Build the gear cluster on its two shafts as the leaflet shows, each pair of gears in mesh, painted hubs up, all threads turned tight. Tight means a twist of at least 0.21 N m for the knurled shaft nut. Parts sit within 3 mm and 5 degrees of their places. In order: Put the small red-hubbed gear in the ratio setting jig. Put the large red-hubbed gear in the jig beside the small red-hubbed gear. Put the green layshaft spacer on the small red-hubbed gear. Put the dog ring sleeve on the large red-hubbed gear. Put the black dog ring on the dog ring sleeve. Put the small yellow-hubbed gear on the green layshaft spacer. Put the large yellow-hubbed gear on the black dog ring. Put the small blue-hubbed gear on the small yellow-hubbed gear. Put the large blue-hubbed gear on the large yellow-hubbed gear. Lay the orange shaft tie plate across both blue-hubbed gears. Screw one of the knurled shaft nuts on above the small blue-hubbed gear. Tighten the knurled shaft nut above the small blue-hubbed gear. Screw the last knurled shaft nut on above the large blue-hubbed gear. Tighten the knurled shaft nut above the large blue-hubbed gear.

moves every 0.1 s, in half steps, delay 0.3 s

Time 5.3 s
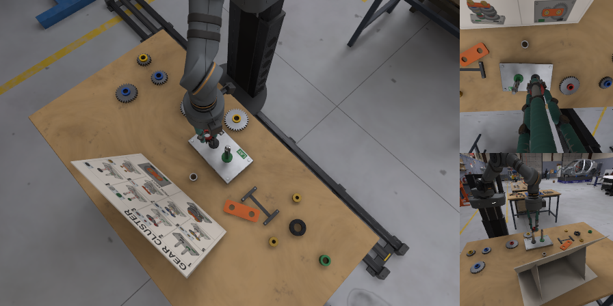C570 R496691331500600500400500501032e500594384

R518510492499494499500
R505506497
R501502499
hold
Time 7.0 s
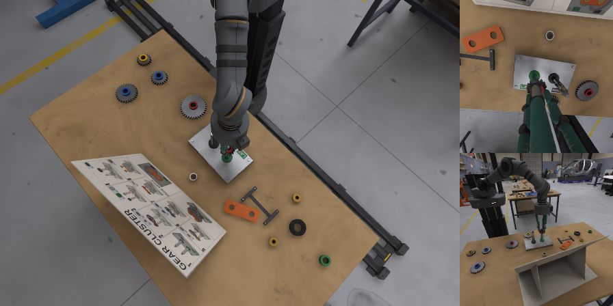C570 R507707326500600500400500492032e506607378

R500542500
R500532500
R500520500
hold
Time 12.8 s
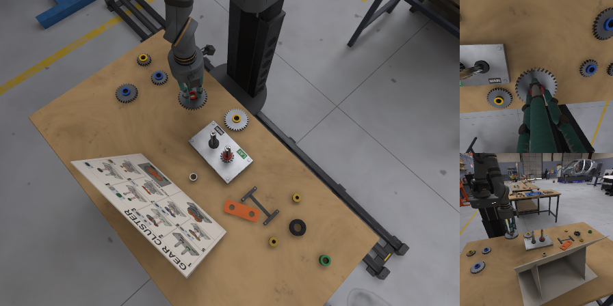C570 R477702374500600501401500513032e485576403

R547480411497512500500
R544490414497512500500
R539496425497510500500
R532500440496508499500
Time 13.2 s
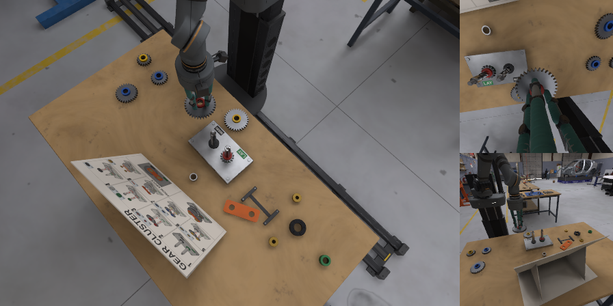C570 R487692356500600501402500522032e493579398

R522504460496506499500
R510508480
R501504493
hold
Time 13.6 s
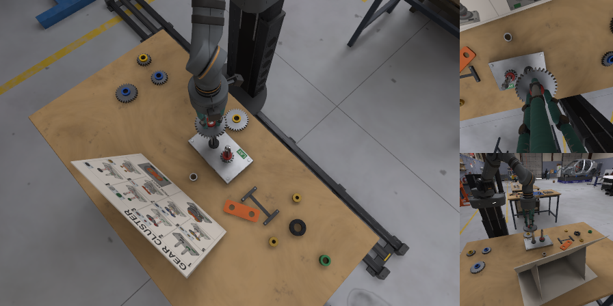C570 R495693341500600501404500529032e498586390

hold
hold
hold
R500510500500504500500
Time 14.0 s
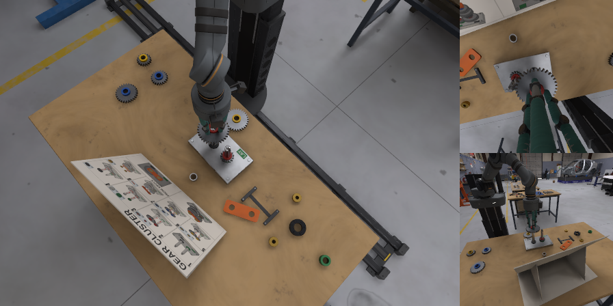C570 R495694340500600500404500530032e498587389

R497526500500508500500
R499528501
R499522501
R499528501
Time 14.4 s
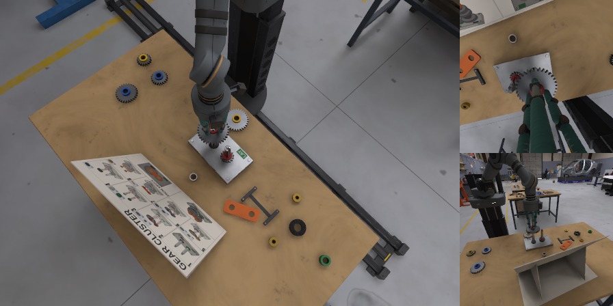C570 R495697340500600500405500532032e498589388

R500540503
R500554500
R500558500
R500552500
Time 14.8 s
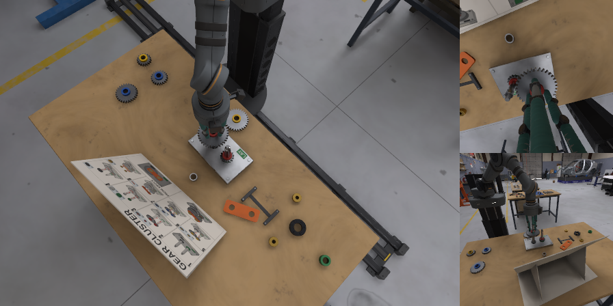C570 R495705340500600500406500533032e497594385

R500544500
R500530500
R500518500
R500512500
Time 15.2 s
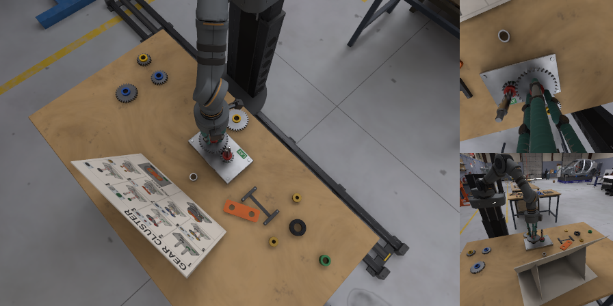C570 R495718340500600500406500533032e497602381

R500510500
R500504500
hold
R500496500
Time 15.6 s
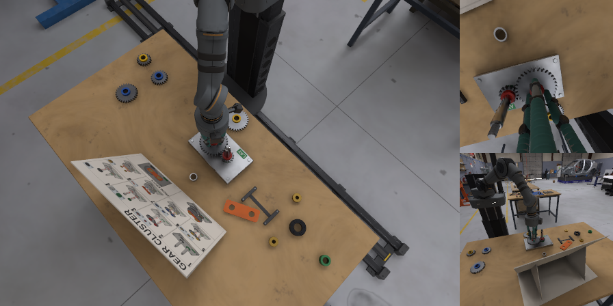C570 R495723340500600500406500533032e497605379

hold
R500500500500500500510
hold
hold
hold
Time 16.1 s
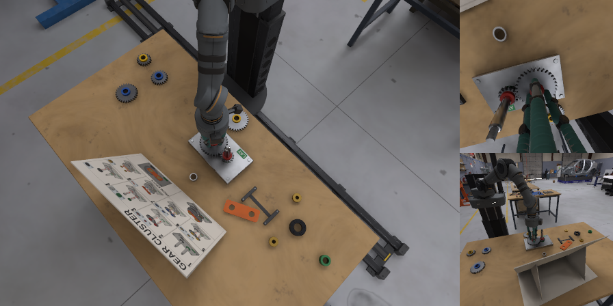C570 R495723340500600500406500533033e497605379

hold
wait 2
R500474500
R500442500
R499416501
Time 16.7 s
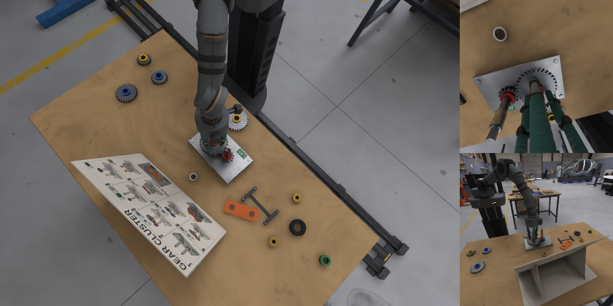C570 R495723340500600500406500533042e497605379

R500404503
R501410501
R500424500
R500448500
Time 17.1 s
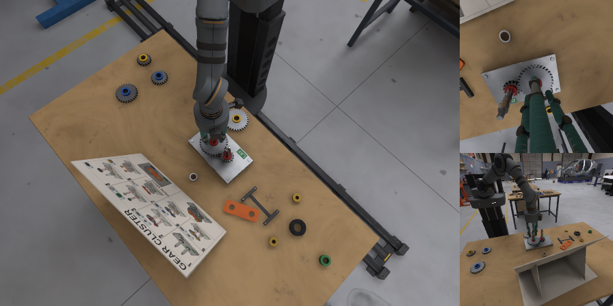C570 R495709340500600499406501533042e497594385

R500468500
R500484500
R500496500
hold
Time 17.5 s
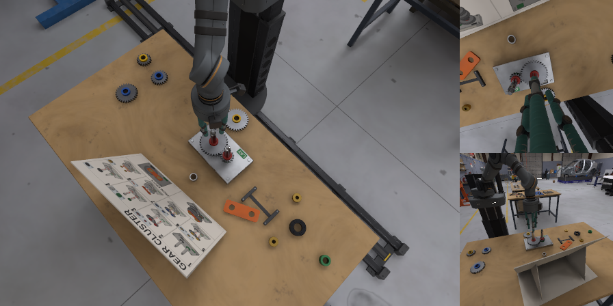C570 R495695340500600500406501533042e498587389

hold
hold
B500504500
B500511500
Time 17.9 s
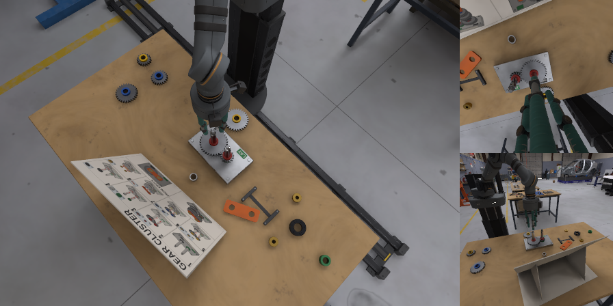C570 R495693340501600500406500533042e498587389

B500519500
B500527500
B500535500
B500542500
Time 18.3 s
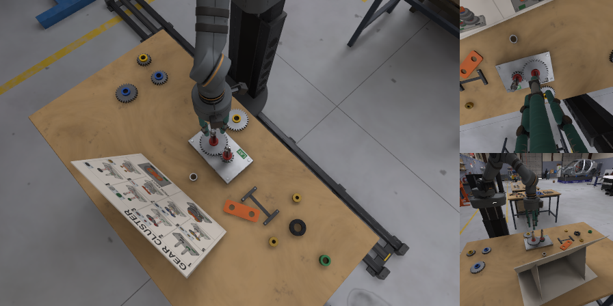C570 R498693337501600500406501533042e500587386

B500548500
B500553500
B500557500
B500561500
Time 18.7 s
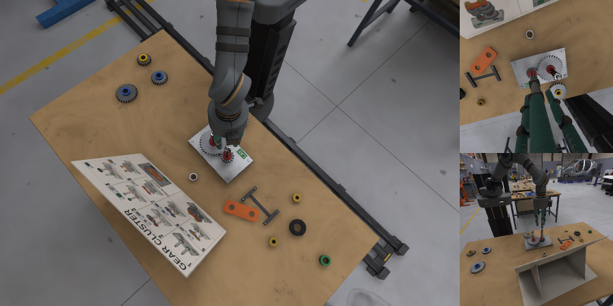C570 R510693324501600500406501533042e513587373

B499565499
B499568499
B500570500
B500570500
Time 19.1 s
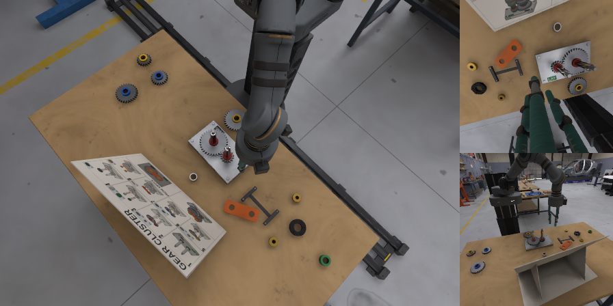C570 R528693304501600500406501533042e531587353

B500570500
B500568500
B500566500
B499563500
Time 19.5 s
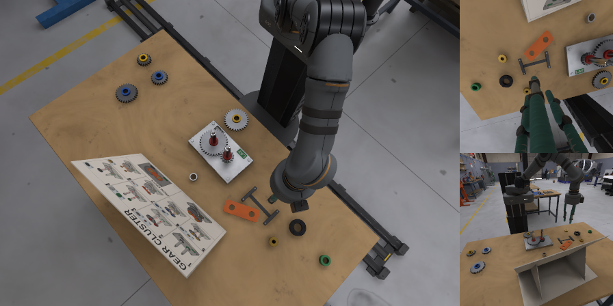C570 R549694280500600500406500533042e552587330

B499560500
B500555500
B500550500
B500544500
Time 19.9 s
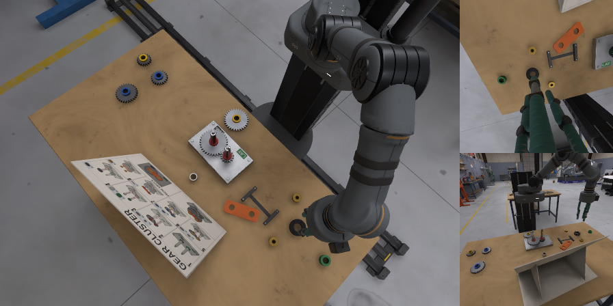C570 R568694260500600500406500533042e571587309

B500537500
B500530500
B500522500
B500515500
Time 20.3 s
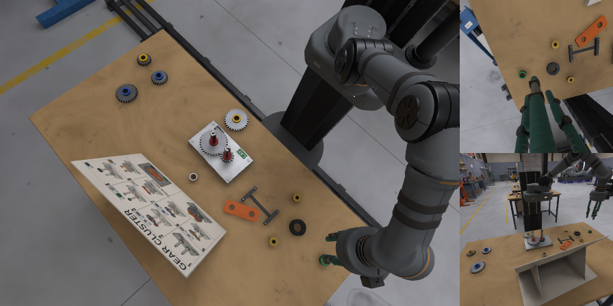C570 R582694245500600500406500533042e584587294

B500507500
hold
hold
R500514500500494500504
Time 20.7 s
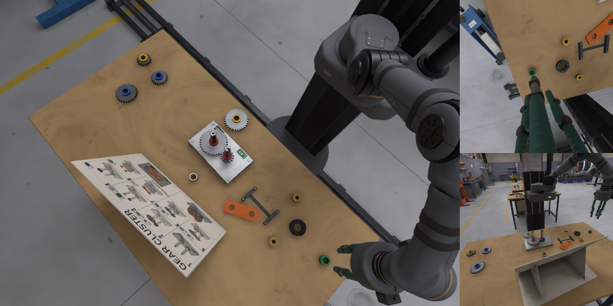C570 R586694239500600500406500533042e589587289

R504532498500486500500
R505552497500480500500
R505564497500476500500
R503570497500480500500
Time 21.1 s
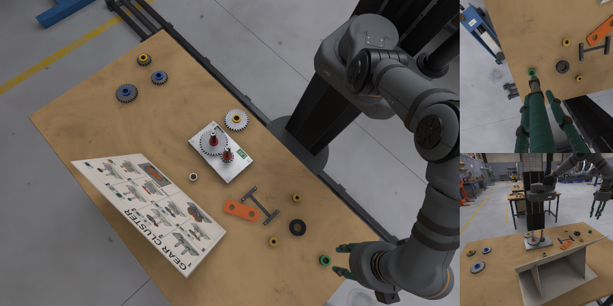C570 R586697240500600500404500528046e589589288

R501572499499486499500
R503564500
R503550500499498501500
R503534500
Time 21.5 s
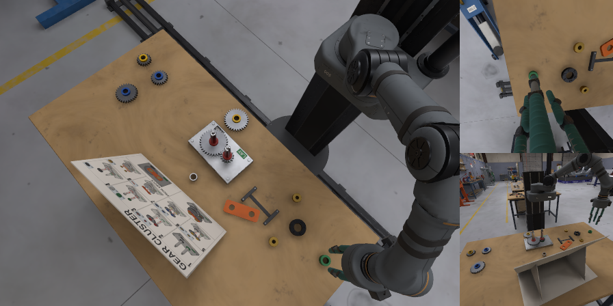C570 R587712239501600501401500514046e589598282

R500520500
R499508499499500499500
R500502500
hold
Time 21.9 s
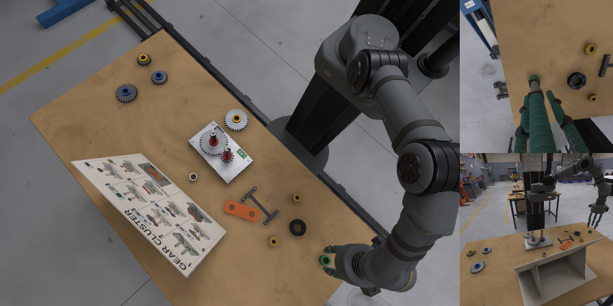C570 R588720239500600501401500513046e589604280

hold
R500500500
hold
hold
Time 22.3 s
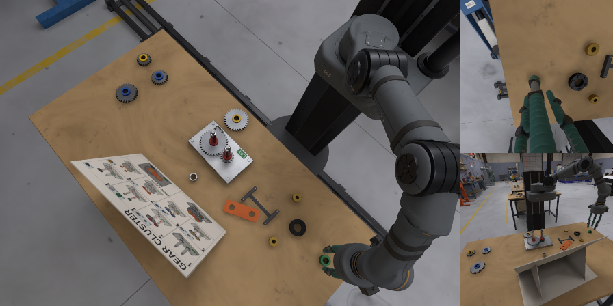C570 R588721239500600500401500513046e589604280

R501518499
R503536497
R501542496
R500538497
R500532500
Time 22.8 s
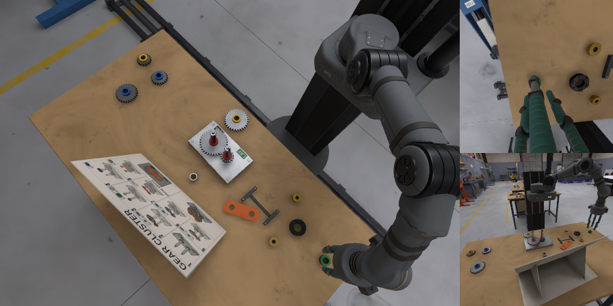C570 R588725239500600500401500513046e589607278

R500524500500500500480
R500514500
hold
hold
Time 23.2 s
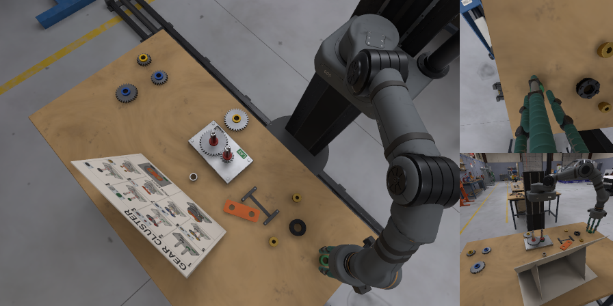C570 R588732239500600501401500513045e589613277

R500500500
hold
R500500500500500500492
hold
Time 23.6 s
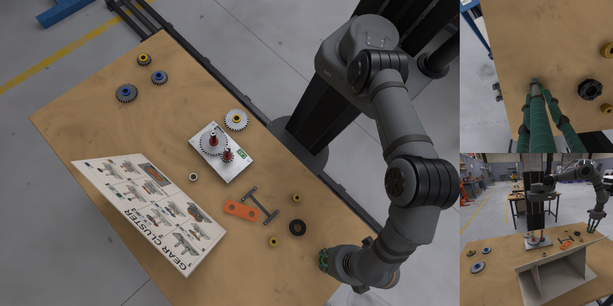C570 R588733239500600501401500513033e589614276

hold
R500474500
R497444503
R488418513
R475406528500498500500
R459412544
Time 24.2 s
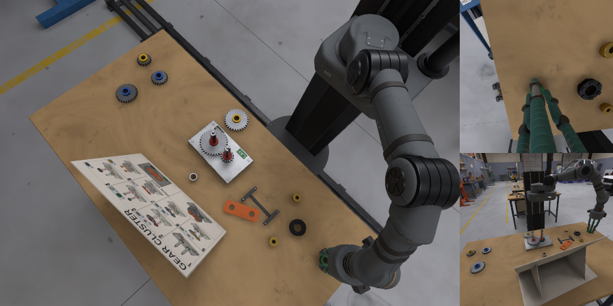C570 R588729239500600500401500513033e589608278

R445428559503498500500
R436444569503496500500
R431454575503496500500
R428464578503496500500
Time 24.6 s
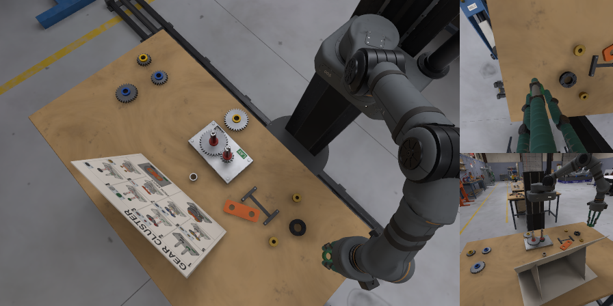C570 R581710246500600499401500512033e583591288

R427472580503494500500
R426476581503494500500
R426480581503494500500
R426484581501494501500
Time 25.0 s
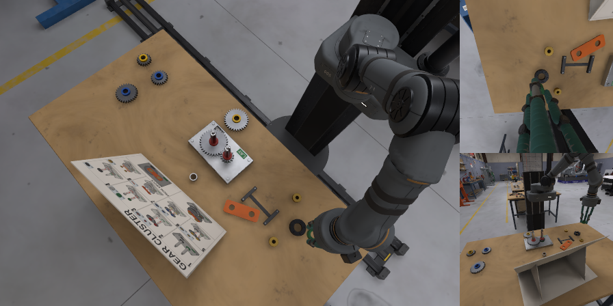C570 R566700262500600499400501508033e572580301

R426486581501494501500
R426488581503494500500
R426490581501494499500
R426492581500496500500
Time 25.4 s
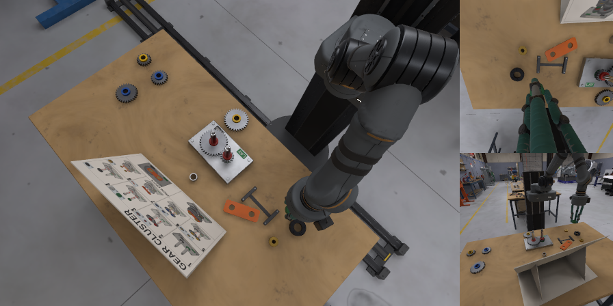C570 R549696280500600499400500503033e561574314

R426494581501496501500
R426496581501494501500
R426496581501494501500
R426498581501494501500
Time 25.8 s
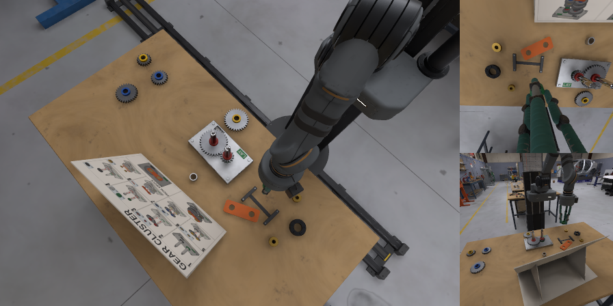C570 R533694298501600499400501499033e550571327

R430498577501494499500
R439500566501496499500
R449504554501496501500
R465510536
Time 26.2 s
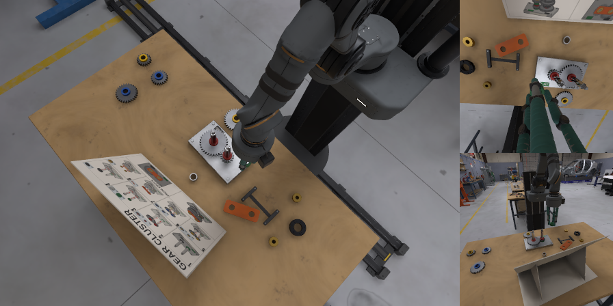C570 R517694316501600500400501494033e539571340

R481512518
R493508507
hold
hold
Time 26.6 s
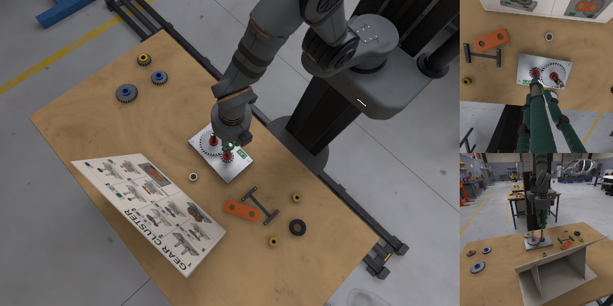C570 R507695326501600500400501492033e533572345

hold
hold
hold
hold
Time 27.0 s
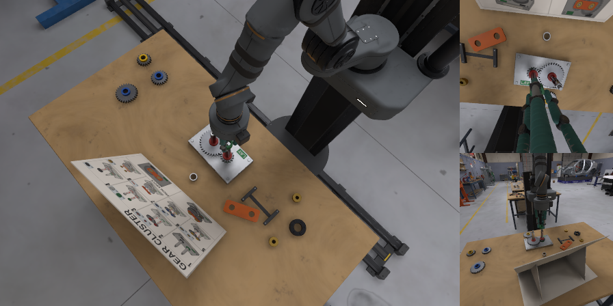C570 R506696327500600500400500492033e533572345

R501500499
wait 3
R500512497
R501524496
R501526496
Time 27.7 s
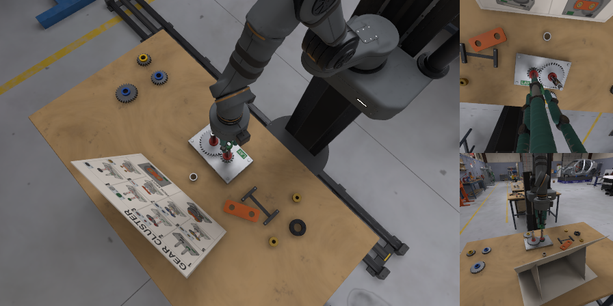C570 R507696326500600500400500492033e533572344

R501524499
R501524501
R501528501
R500544500
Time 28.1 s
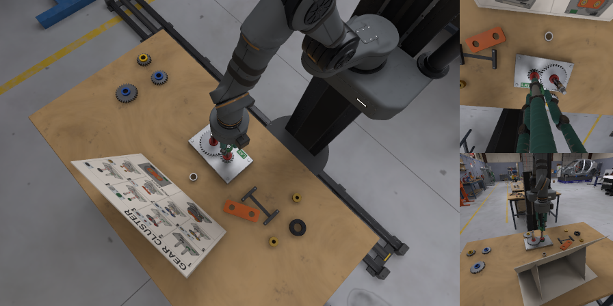C570 R507701326501600501400501492033e530575342

R500558497
R500558497
R501550499
R501536499499498501500
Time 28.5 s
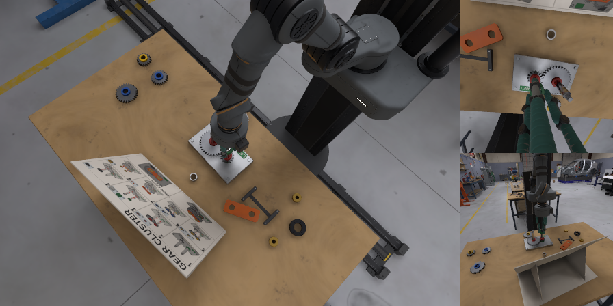C570 R507711326501600501400501492033e524582338

R501522499
R501510499
hold
hold
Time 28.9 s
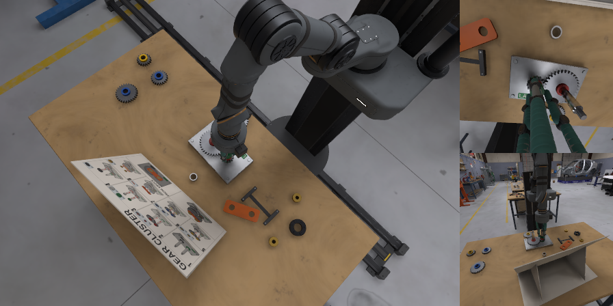C570 R507720326500600500400500491032e519589335

R500500500
hold
hold
hold
R500500500500500500510
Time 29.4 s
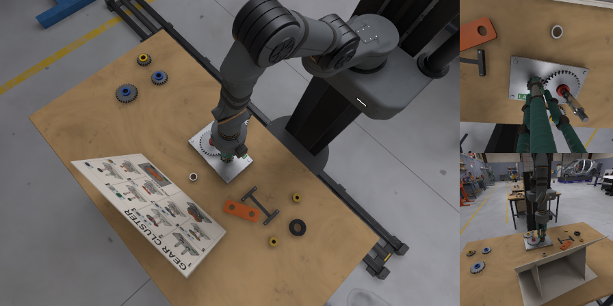C570 R507720326500600500400500491033e519589335

R500500500500500500509
hold
hold
R500500500
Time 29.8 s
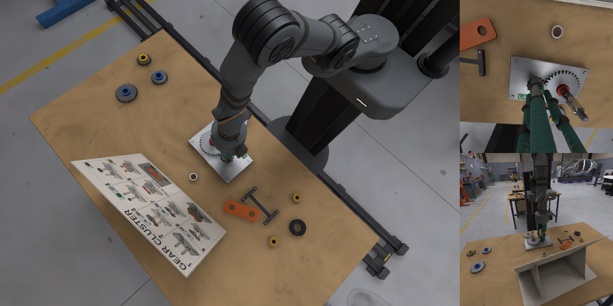C570 R507720326500600500400500491035e519589335

hold
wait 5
R500476500
R499450499
R500424500
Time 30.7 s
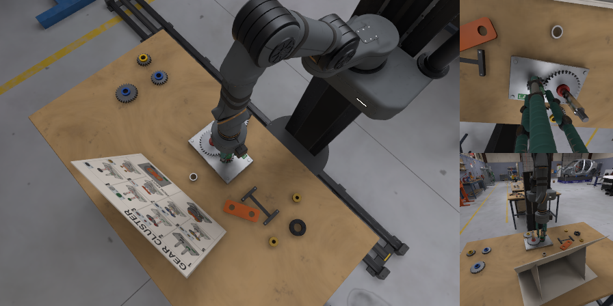C570 R507720326500600500400500491042e519589335

R497410497500502500500
R477414487501506499500
R454432473501510499500
R430466459501514499500
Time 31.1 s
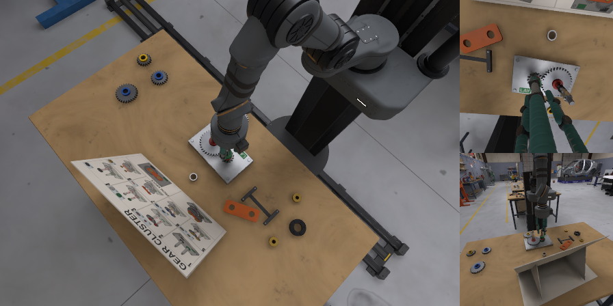C570 R506704326499600500400499492042e528577341

R418498451501516499500
R418530451500516500500
R425552455499514501500
R440570465499510501500
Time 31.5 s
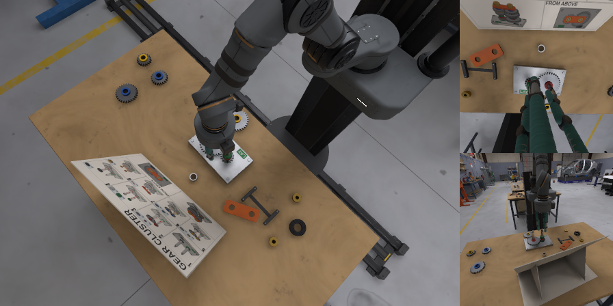C570 R493695318501600501400501502042e526579340

R456580477499508501500
R472578486
R484566491499502504500
R491546495
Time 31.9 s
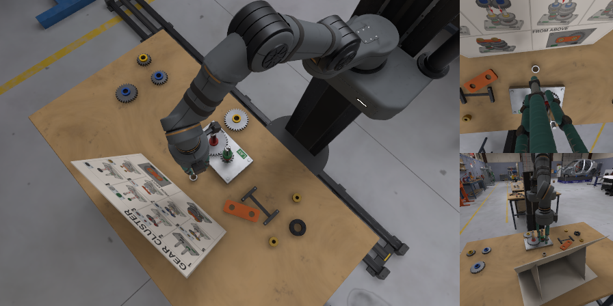C570 R480710310502600501401502510042e515596333

R497530497
R499514499
hold
hold
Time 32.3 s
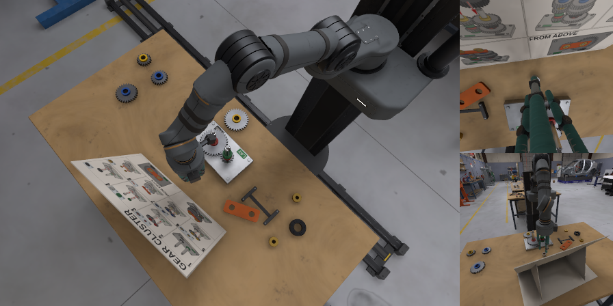C570 R477720309501600501401500511042e511604330

hold
hold
R499518499
R500536497
R500544497
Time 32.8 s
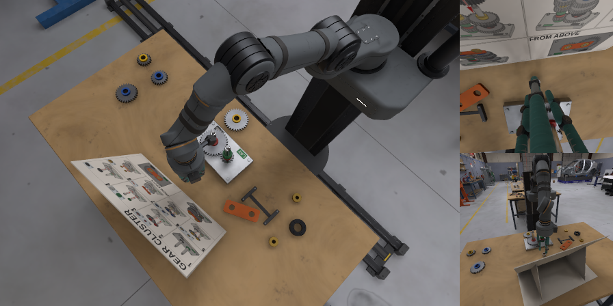C570 R477721309500600500401500511042e511604330

R499540499
R499532499
R500524500499500501478
R500514500
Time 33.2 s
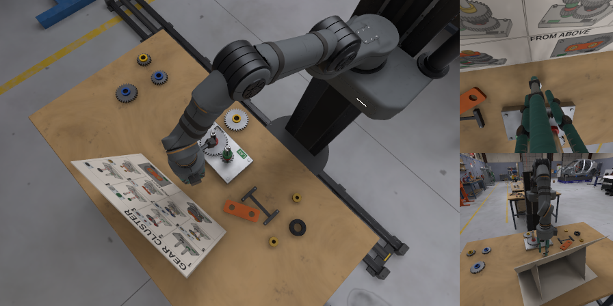C570 R477728308500600501401500511042e509611329

R500506500
hold
hold
hold
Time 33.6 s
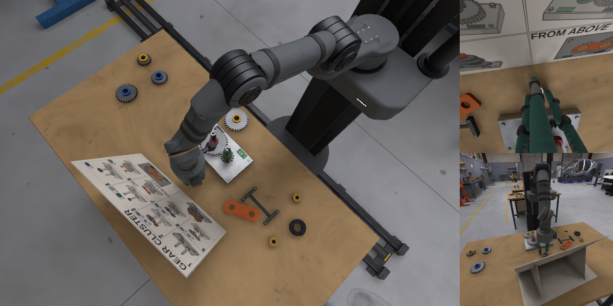C570 R477733308500600500401500511033e509613328

hold
R500500500500500500493
hold
hold
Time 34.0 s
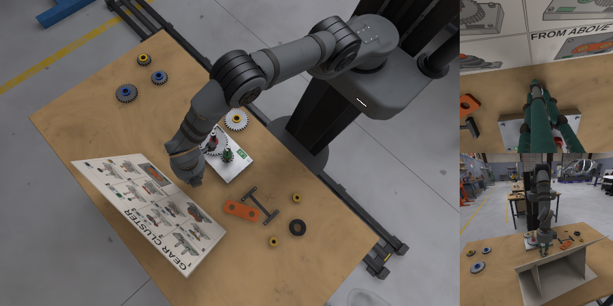C570 R477733308500600500401500511026e509613328

R500474500
R500442500
R502414504
R506400511
R511396521500502497500
R517400532501506496500
